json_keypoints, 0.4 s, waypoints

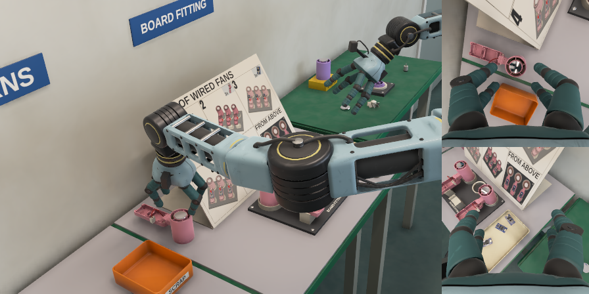R 452 -247 167, 54 45 -71, 65 -76 1, 112, tips 19 -66 131, 19 65 131, -19 66 131, -19 -65 131. L 633 270 115, 17 -21 -96, -97 -22 -12, 57, tips 19 37 131, 19 -36 131, -19 -37 131, -19 37 131. Base. Camera 62 960 752, 47 -72 -50, -86 -51 -8
{"right": {"points": [386.7, -301.6, 251.2, 409.2, -196.9, 165.9, 494.6, -297.2, 167.1], "thumb": [18.8, -65.9, 131.1], "index": [18.6, 65.1, 131.1], "middle": [-18.6, 65.6, 131.4], "ring": [-18.6, -65.2, 131.3]}, "left": {"points": [612.5, 294.8, 230.8, 595.7, 261.4, 110.5, 669.8, 278.5, 119.8], "thumb": [19.1, 36.5, 130.9], "index": [18.6, -36.2, 130.9], "middle": [-18.6, -36.5, 130.8], "ring": [-18.6, 36.6, 130.9]}, "base": [0.0, 0.0, 0.000]}

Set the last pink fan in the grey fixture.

{"right": {"points": [386.8, -301.5, 251.4, 416.6, -205.7, 166.0, 487.1, -288.4, 167.0], "thumb": [18.8, -51.9, 131.5], "index": [18.6, 51.9, 131.4], "middle": [-18.6, 53.5, 131.7], "ring": [-18.6, -52.0, 131.6]}, "left": {"points": [615.8, 290.8, 203.5, 598.7, 257.2, 83.2, 673.5, 274.4, 92.5], "thumb": [19.1, 37.0, 130.9], "index": [18.6, -36.8, 131.0], "middle": [-18.6, -37.0, 130.8], "ring": [-18.6, 36.3, 130.9]}, "base": [-0.1, 0.0, 0.000]}
